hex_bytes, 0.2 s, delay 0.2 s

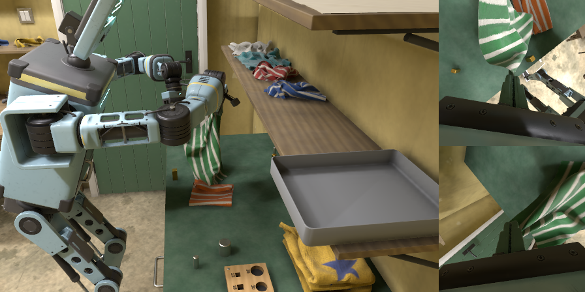R 2 541 1312, 10 81 58, -34 58 -74, 2. L -167 598 1359, 15 91 -39, -65 -20 -73, 2. Base. Camera 1600, 0 47 88, 100 0 0

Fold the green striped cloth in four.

83A86E7A7800800800FD086186583D800800800FEB8008A8800
